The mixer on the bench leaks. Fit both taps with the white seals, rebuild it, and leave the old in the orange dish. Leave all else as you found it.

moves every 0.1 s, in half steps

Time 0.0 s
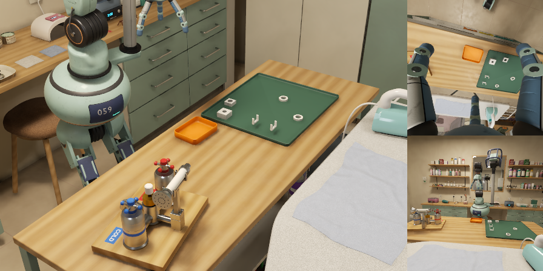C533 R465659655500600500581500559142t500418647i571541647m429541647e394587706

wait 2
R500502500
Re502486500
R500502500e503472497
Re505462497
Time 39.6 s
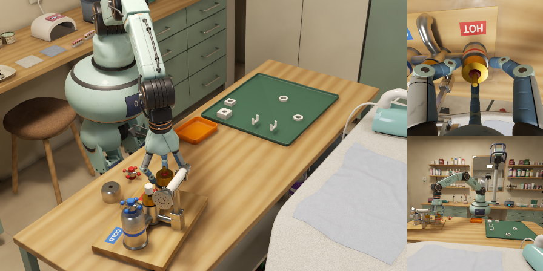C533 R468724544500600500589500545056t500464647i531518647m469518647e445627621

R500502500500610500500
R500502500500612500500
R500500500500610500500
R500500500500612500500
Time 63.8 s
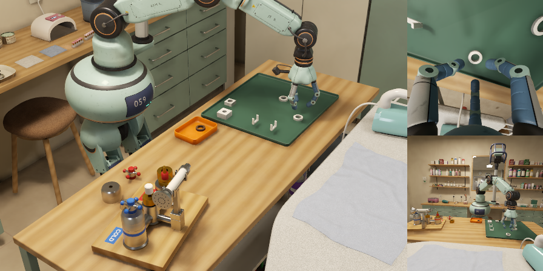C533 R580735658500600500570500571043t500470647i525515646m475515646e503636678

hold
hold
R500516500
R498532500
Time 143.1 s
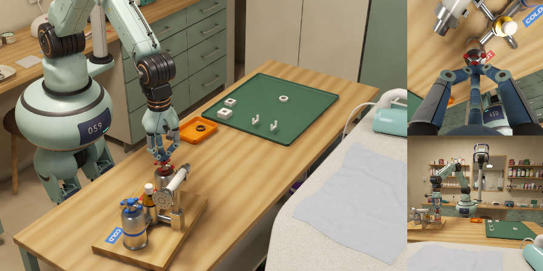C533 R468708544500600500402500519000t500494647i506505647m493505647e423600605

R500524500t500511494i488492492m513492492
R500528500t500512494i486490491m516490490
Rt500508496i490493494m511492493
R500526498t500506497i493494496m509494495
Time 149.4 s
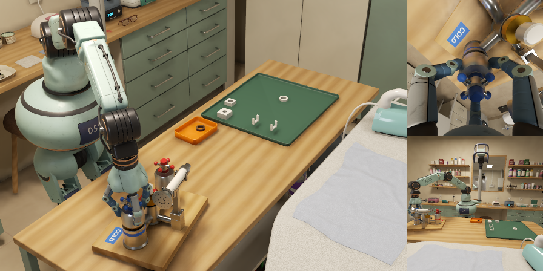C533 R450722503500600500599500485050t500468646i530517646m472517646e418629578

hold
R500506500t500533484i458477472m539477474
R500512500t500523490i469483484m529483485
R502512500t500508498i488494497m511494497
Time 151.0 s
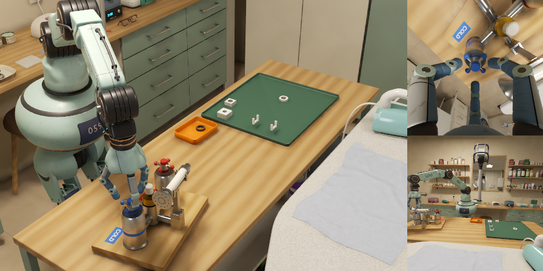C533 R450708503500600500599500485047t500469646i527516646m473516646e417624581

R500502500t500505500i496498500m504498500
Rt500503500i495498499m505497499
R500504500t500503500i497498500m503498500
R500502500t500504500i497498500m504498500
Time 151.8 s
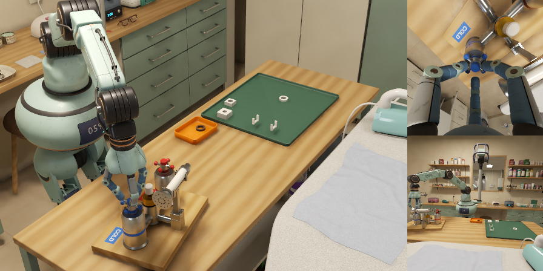C533 R450708503500600500599500485026t500478646i518510645m482511645e417624581

R500508500t500504498i494497498m505497498
R500514500t500506498i492495497m508495497
R500514500t500507498i491495496m508495496
R500510500t500495502i505503502m495502502
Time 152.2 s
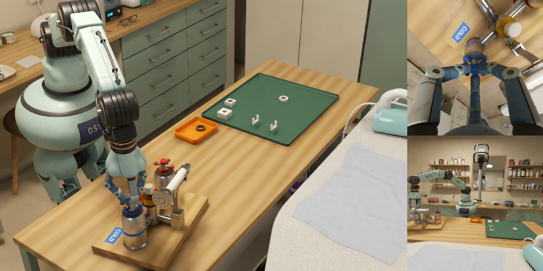C533 R450711503500600500599500485013t500484644i512507643m489507643e417625580

R500506500t500494503i508505504m492505504
Rt500493504i509505505m491506505
Rt500498501i504503502m495503502
Rt500503500i496498500m504498500
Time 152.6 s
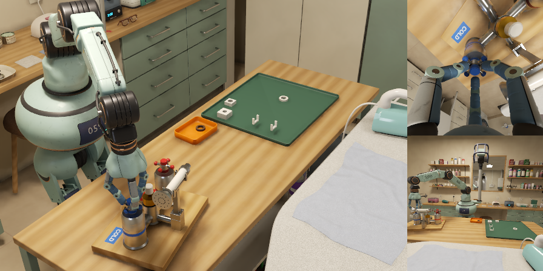C533 R450711503500600500599500485027t500479646i519511647m481511647e417625580

Rt500505500
hold
Rt500504501i495497500m505497500
Rt500499500m504497500
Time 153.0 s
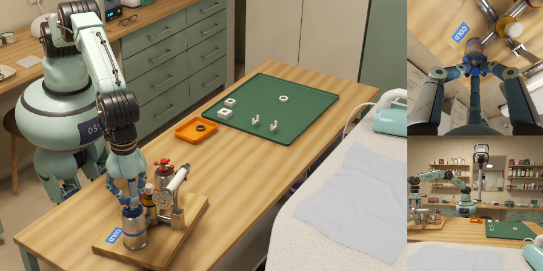C533 R450711503500600500599500485018t500483647i515509647m486508647e417625580

Rt500499500i495497500m504497500
Rt500503499i498498499m502499499
Rt500507497i493496496m506497496
Rt500511496i489494494m511494494
Rt500512495i487492492m513493492
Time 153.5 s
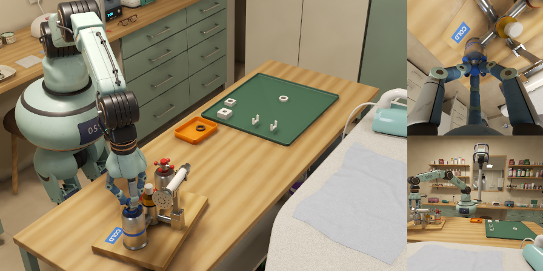C533 R450711503500600500599500485014t500484647i513508647m487507646e417625580

hold
Rt500510495
Ri488493493
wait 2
R500482500
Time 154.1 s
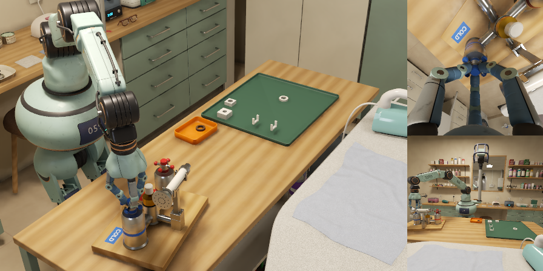C533 R450711503500600500599500485013t500485646i513508647m488507646e417625580

R500464500
R498454502
R497454507
R495474522
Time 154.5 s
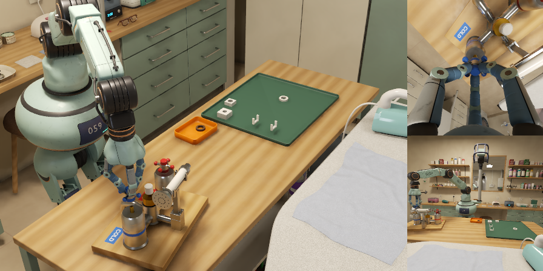C533 R450702504500600499599500485013t500485646i513508647m488507646e417621582

R489504541i487494493m512494494
R483524561
R478534579
R476540585
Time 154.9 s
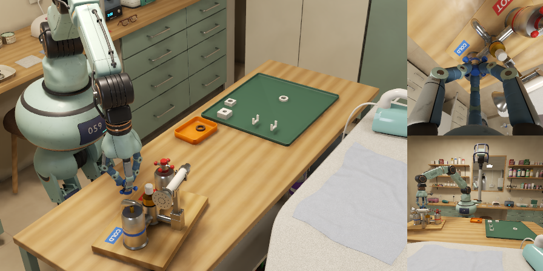C533 R445708518500600499599500485013t500485646i513508647m488507646e415610590

R477542589
R477542589
R475542590
R474542588502500502500
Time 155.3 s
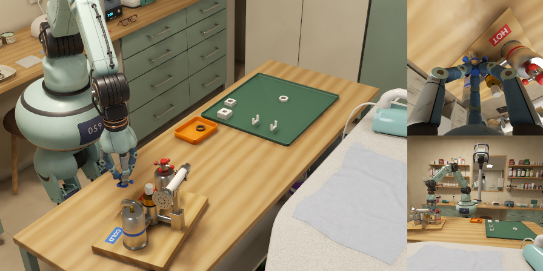C533 R440717537500600499599500485013t500485646i513508647m488507646e413600599

R475544590
R477542589i487492493m513495493
R476540587
R476540585
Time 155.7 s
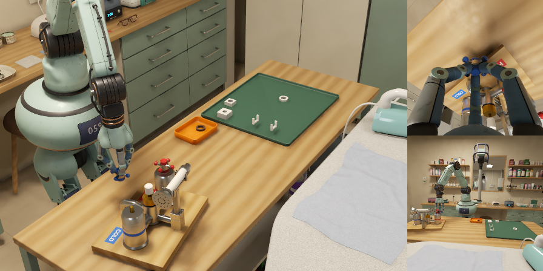C533 R435725555500600499599500485013t500485646i513508647m488508646e412595605

R478540579
R483542561i488493493
R489542541
R494544520
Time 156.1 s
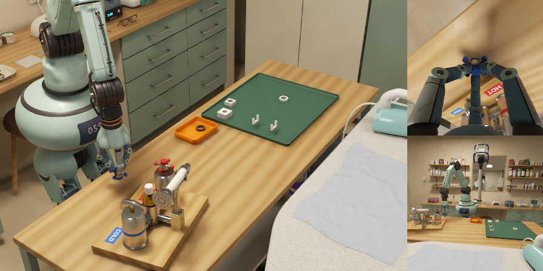C533 R431735569500600500599500485013t500485646i513508647m488508646e414595606

R499542506
R500536500
R500528500
R500514500
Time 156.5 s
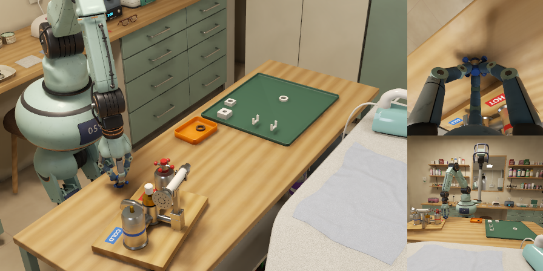C533 R431742569500600500599500485013t500485646i513508647m488508646e416600601

R500504500
Ri487494493m511494494
hold
Rt500508497i490496496m509496496
R500500500t500503499i497498499m503499499
R500498500t500499500i501500500m499501500
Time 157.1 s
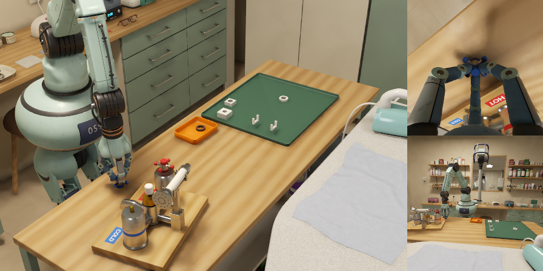C533 R431743569500600500599500485014t500485646i513508646m488508646e416600601

R500496500t500497500i503501500m498502500
R500494500t500495500i504502500m497502500
hold
R500498500i502501500m497501500
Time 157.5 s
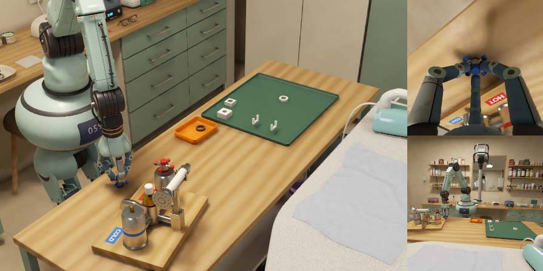C533 R431742569500600500599500485022t500481647i517510647m485510647e416599601

Rm497501500
hold
R500498500
R500482500t500499500
R500462500t500494500i505503500m495502500
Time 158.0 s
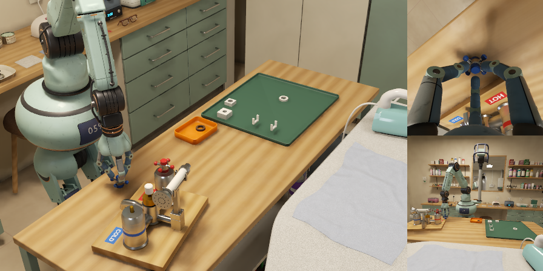C533 R431740569500600500599500485025t500480647i518510647m482511647e415598603

R500436500500504500500t500482500i515509500m485508500
R501418496500506500500t500480500i518510500m482510500
R504420483500508500500
R510436463500510500500
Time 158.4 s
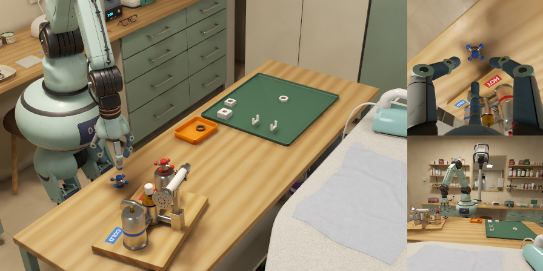C533 R432724567500600500598500481061t500460647i533519647m467519647e410589612

R518456435502510500500
R524472415502508500500t500499500
R526480406500508500500
R525480402498510500500
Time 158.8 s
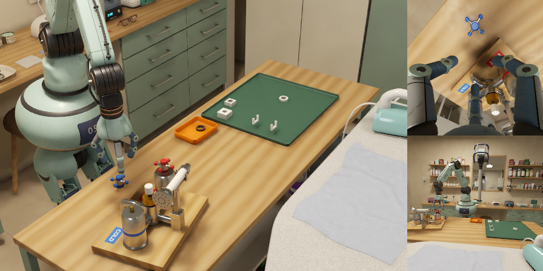C533 R436717550500600501597500474067t500458647i536521647m464521647e410593607

R526482404498510500500
R528482404500508500500
R528482404500508498500
R526482404498510498500
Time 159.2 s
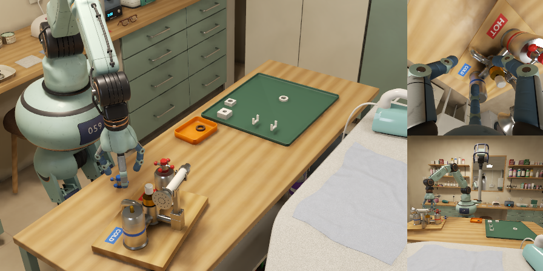C533 R442712529500600501594500467067t500458647i536521647m464521647e413602596

R526480404498510500500
R526482406498508500500
R524484415498508498500
R519490430498508498500
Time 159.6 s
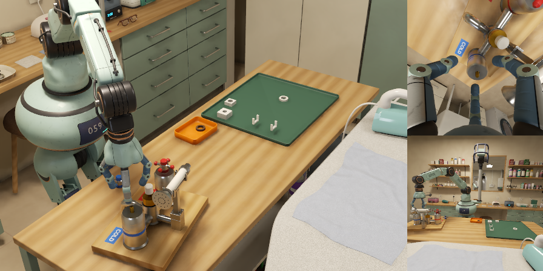C533 R447709511500600501592501462067t500458647i536521647m464521647e416617585

R512510454498506498500
R507534476498504500500
R502550491498504500500
R502560498
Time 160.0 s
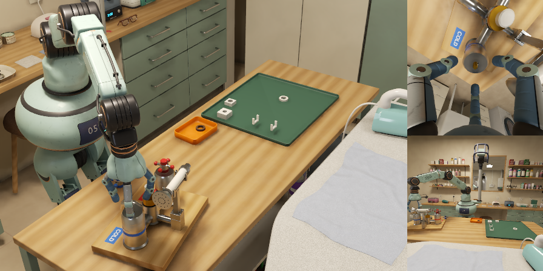C533 R450715503500600500590500457067t500458647i536521647m464521647e418627580

R500552500
R500538500
R500520500
hold
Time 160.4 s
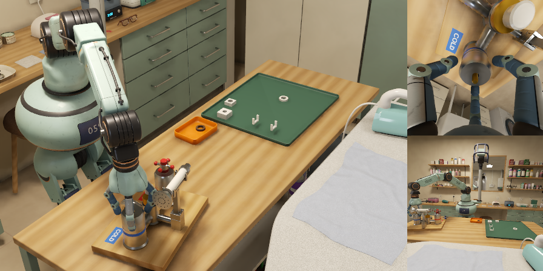C533 R450723503500600500590500457067t500458647i536521647m464521647e418630578

hold
Rt500505500i496497500m504497500
hold
Rt500505500i495498500m504498500
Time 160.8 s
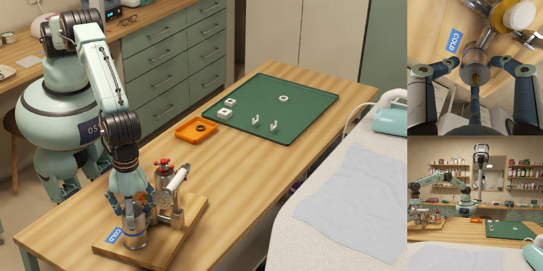C533 R450723503500600500590500457060t500462647i533519647m467519647e418630578

Rt500505500i495498500m505498500
Rt500505500i495498500m505498500
Rt500505500i495497500m504497500
Rt500501500i499499500m501499500
Rt500505498i494496498m506496498
Rt500510497i488493496m511493496
Rt500513496i484491494m515491495
Rm514492495
Ri486491495
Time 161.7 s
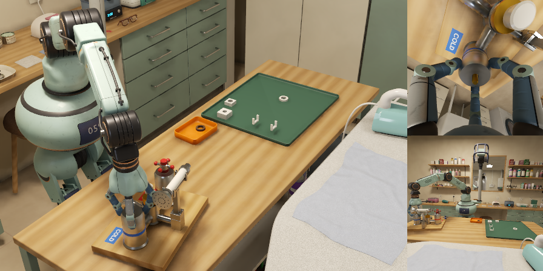C533 R450723503500600500590500457052t500466647i530517647m471517646e418630578

hold
hold
R500480500t500514496i484491494m516491494
R500456500i483490494
R500432500
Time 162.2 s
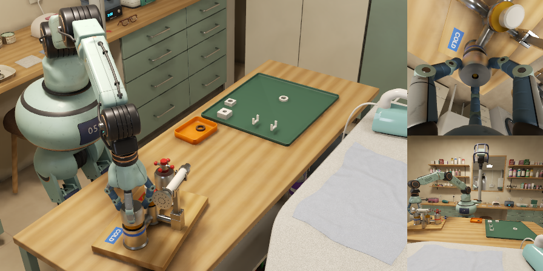C533 R450717503500600500590500457052t500466647i530517646m471517646e418628579

R500420500m516490494
R495432505
R490454512
R478486531
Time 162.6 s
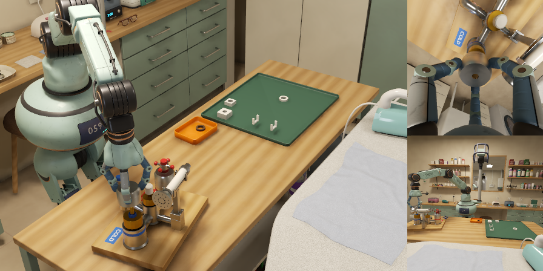C533 R448705504500600499590500457052t500466647i530517646m471517646e416621582

R464514551
R451530566
R444536578
R441538583
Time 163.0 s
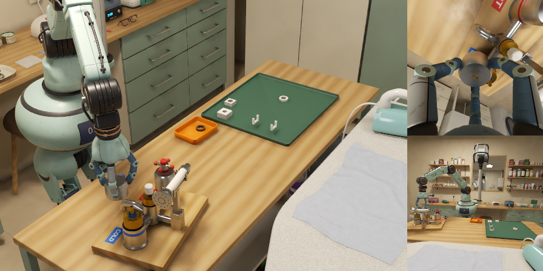C533 R437711519500600499590499457052t500466647i530517646m471517646e412608590

R439540583
R441540583
R442540580
R445544576
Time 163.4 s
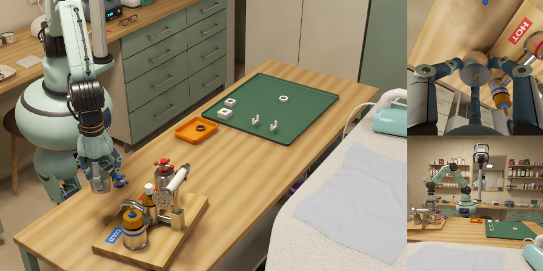C533 R426719535500600499590499457052t500466647i530517646m471517646e406598598

R453552566
R469568544
R483584524
R493574508
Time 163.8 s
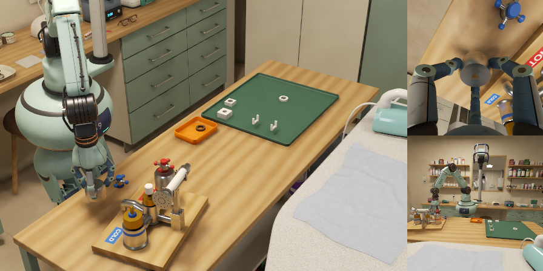C533 R418736546500600500590500457052t500466647i530517646m471517646e406600595

R498558502
R500542500
R500530500
R500516500
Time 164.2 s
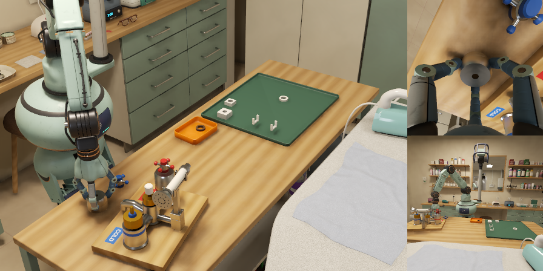C533 R418745546500600500590500457052t500466647i530517646m471517646e407607590

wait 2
R500500500t500511497i487493496m512492496
Rt500504499i495497499m504497499
R500500500t500499500i501500500m499501500
Rt500497500i503501500m497502500
R500500500t500495500i504502500m496502500
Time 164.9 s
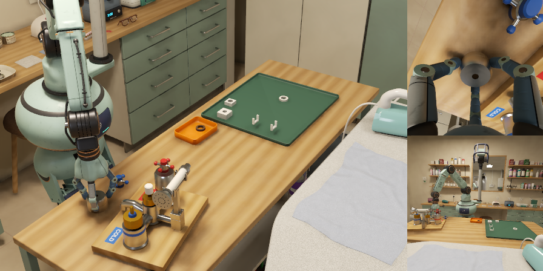C533 R418744546500600500590500457057t500464647i532518647m469519646e407607590

Rt500494500i505503500m495503500
Rm496502500
R500496500t500498500i502501500
R500482500
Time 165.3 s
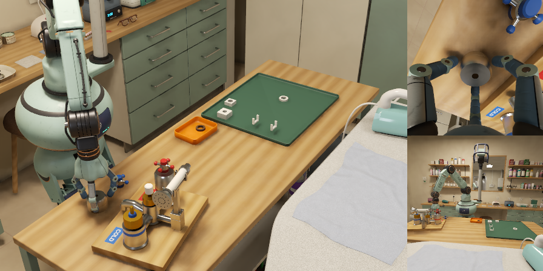C533 R418744546500600500590500457066t500459647i535520647m465521646e407606590

R500464500
R503450497500502500500t500504499i495497499m505497499
R508444490502504500500t500504500i497498500m503498500
R520448471502506500500t500505499i494497499m505497499
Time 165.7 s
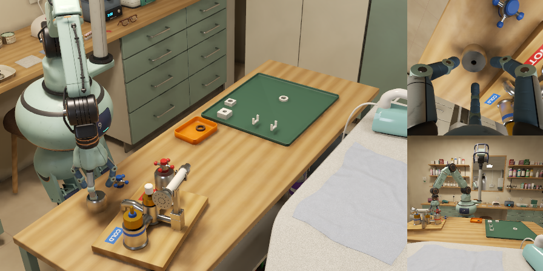C533 R419733544500600500589500455059t500462646i532519646m468519646e406601595

R534458451500508500500t500499500i500500501m500500501
R547462436500508500500t500500501
R553458427500508500500t500499501
R553456427500508500500i501500500
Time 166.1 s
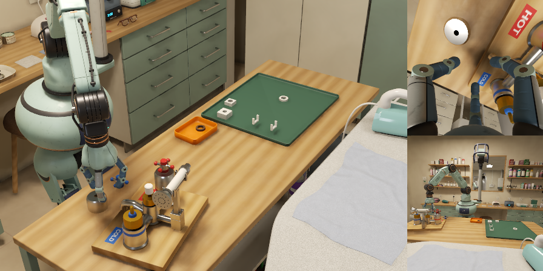C533 R430724530500600500586500450059t500462647i532519647m467519647e409603593

R553458427500508500500
R553458427500508498500
R553458427498508498500
R551458427498508500500
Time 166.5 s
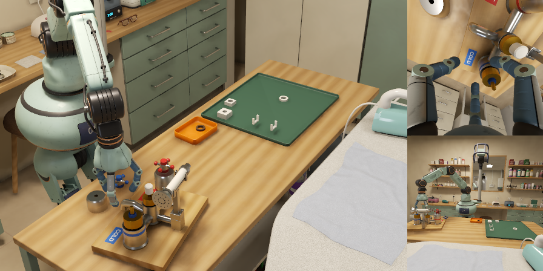C533 R441714514500600500583500444060t500462647i533518647m467519647e413611588

R548460432500508500500
R541472444500506498500
R530488461498506498500
R517514476
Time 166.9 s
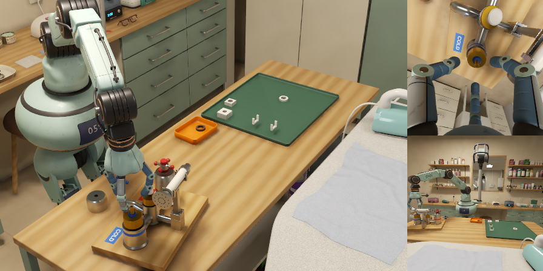C533 R449710503500600500580500440060t500462647i533518647m467519647e417623581

R508538488500504500500
R503556495
R502558498
R500550500
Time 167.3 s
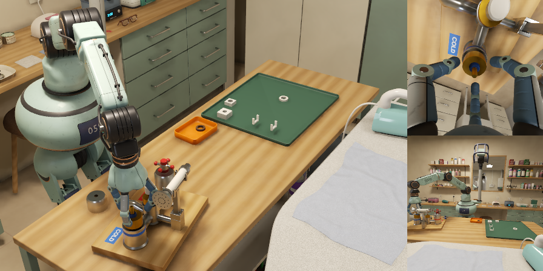C533 R450721502500600501579501439060t500462647i533518647m467519647e418630578

R498538500
R498522500
hold
hold
Rt500506500i495498500m505497500
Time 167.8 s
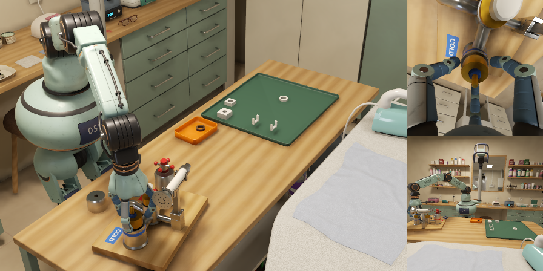C533 R450725502500600501579500439060t500462647i533518647m467519647e418632577

hold
Rt500506500i495498500
Rt500506500i495497500m505497500
Rt500506500i495497500m505497500
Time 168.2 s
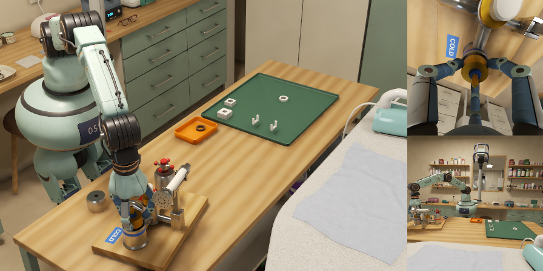C533 R450725502500600501579500439048t500468647i528516647m472516647e418632577

Rt500501500i495497500m505497500
Ri500500499m505497499
Rt500505498i496497498
Rt500512496i489493495m509495496
Rt500516494i483490493m514492493
Rt500517494i481489492m516491492
Rm516491493
Ri483488493
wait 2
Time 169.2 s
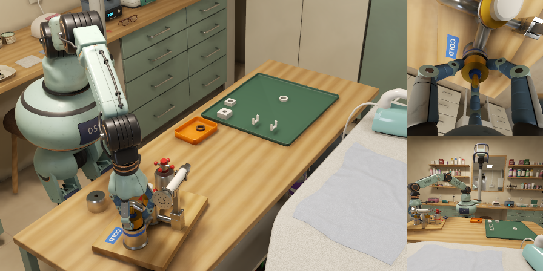C533 R450725502500600501579500439042t500470647i526515646m477514646e418632577

R502498500498484500500
R502498502498464500500
R502498502500434500500
R502498500500406500500
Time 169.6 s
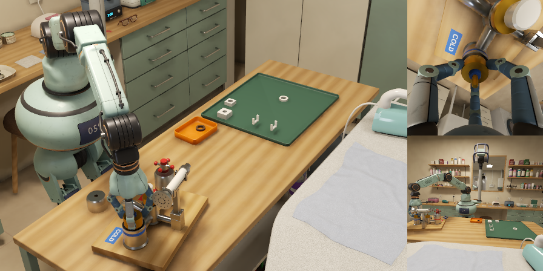C533 R450725503500600500593500464042t500470647i525515646m476513646e419631578

R500498500500394498500
R500498500500392498500
R500498500500406500500
R500498500500424500500
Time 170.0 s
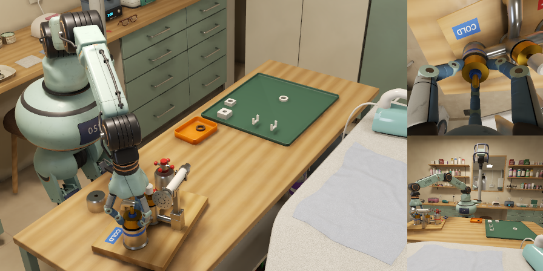C533 R450725503500600500593499538042t500471647i526516647m477514646e419631578

R500498500500456500500
hold
hold
hold
hold
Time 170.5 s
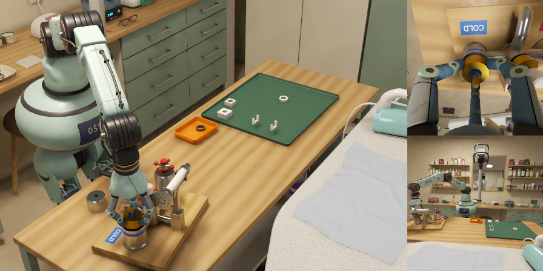C533 R450725503500600501584500555042t500471647i526516647m477514646e419632578

hold
Rt500515495i483487492
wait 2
R498498500t500508498i491493497m508495497
R498498500498506500500t500500499i499500500m501500500
R498498500500518500500t500498500i502501500m498501500
R498498502500534500500t500496500i503502500m497502500
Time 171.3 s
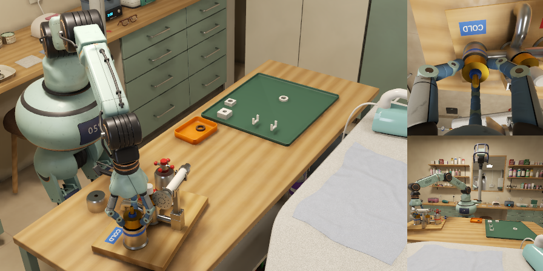C533 R450725503500600500587500550045t500469647i527516647m475516647e419631578

R500500500500566500500t500494500i505503500m494502500
R500500500500596500500i504502500m494502500
R500500500500606500500t500497500i502501500
R500500500500608500500t500505500i495496500m504497500
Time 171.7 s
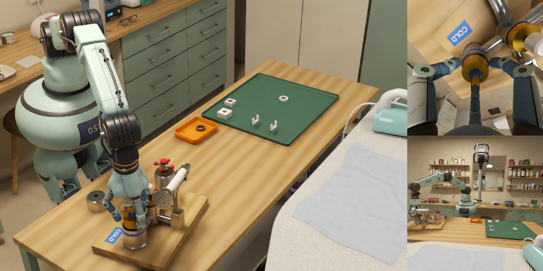C533 R450725503500600500600500498055t500464647i531519647m470518647e418631578

R500500502500606500500t500505500i495496500m505497500
R500500500502596500500t500505500i495497500
R500500500502544500500t500505500i495497500m505497500
R500502500500488500500t500501500i494497500m505497500
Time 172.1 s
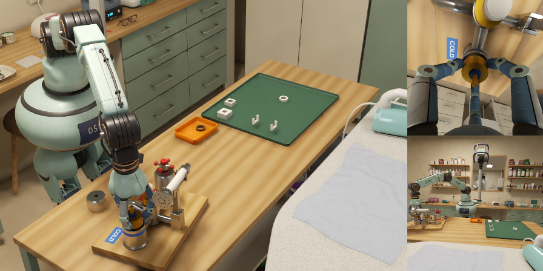C533 R450725503500600501574500433045t500469647i527515647m474515647e418631578

R500500500498438500500t500502499i496498499m503498499
R500500500500406500500t500507497i492494496m509496496
R500500500500392500500t500511496i487491494m514494494
R500500500500392500500t500512496i486490493m516493493
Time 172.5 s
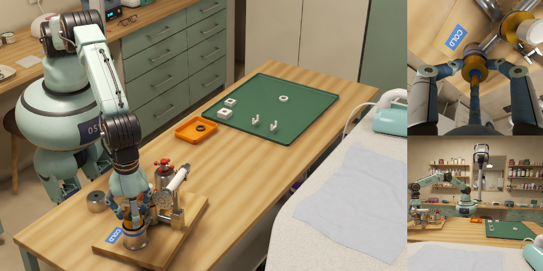C533 R450725503500600500598500478043t500470646i525515647m475514647e418631578

R500500500500390500500m515493494
R500500500500398500500t500508498i489492496m511495496
R500498500500436500500t500503499i496497499m504498499
R500498500500482500500t500499500i501501500m499501500
